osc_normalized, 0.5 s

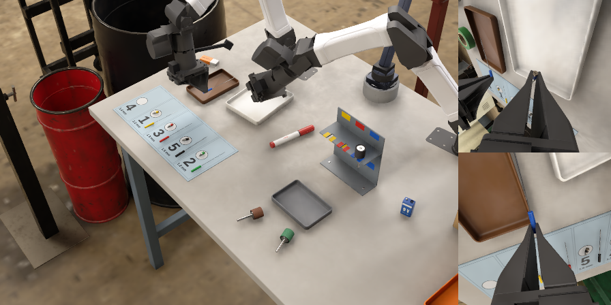R 355 -364 54, 10 18 -98, 22 95 20, 5. L 273 -210 63, 10 -63 -77, 28 76 -59, 6. Camera 1280 662 1175, -49 -50 -71, -68 74 -5

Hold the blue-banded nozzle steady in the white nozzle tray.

[-0.088, -0.186, -0.009, -0.273, 0.081, 0.088, 0.96, 0.000, 0.000, 0.000, 0.000, 0.000, 0.000, 0.91]
